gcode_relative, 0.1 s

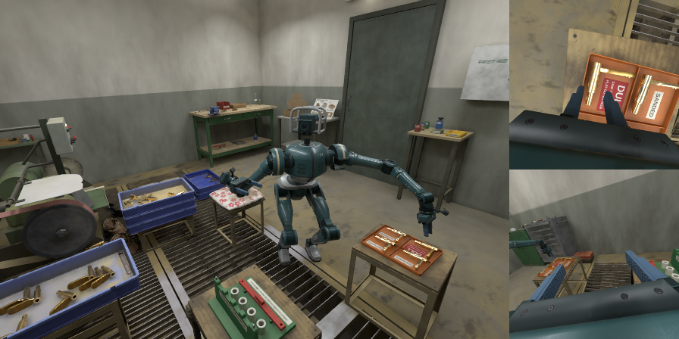R 361 -403 873, 70 71 -7, 72 -70 3, 110. L 505 569 571, 23 11 -97, 47 -88 1, 36. Base. Camera 1508 -518 1437, -93 10 -36, 12 99 -4

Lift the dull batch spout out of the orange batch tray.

T2 G91 G1 X1.1 Y0.8 Z-12.8
